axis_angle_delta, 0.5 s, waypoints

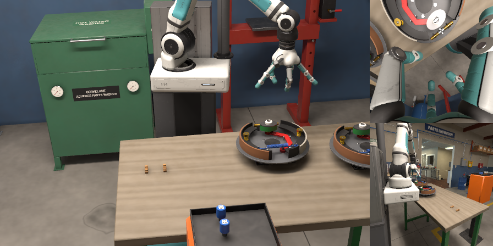R 225 435 226, 0 -1 -100, -98 -19 0, 70, tips 0 -42 145, 113 -37 129, 26 35 145, -25 35 146, -111 -36 131. Base. Camera 1966 267 1006, -87 -11 -48, -11 99 -4

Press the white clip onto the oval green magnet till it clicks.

position: -0.5 0.3 -0.4; rotation: 0.29 0.95 -0.07 0.4; gripper: 7.0; thumb: 0.0 0.0 0.0; index: 0.0 0.0 0.1; middle: 0.0 0.0 0.0; ring: 0.0 0.0 0.0; little: -0.2 -0.1 -0.2
base: 0.0 0.0 0.0
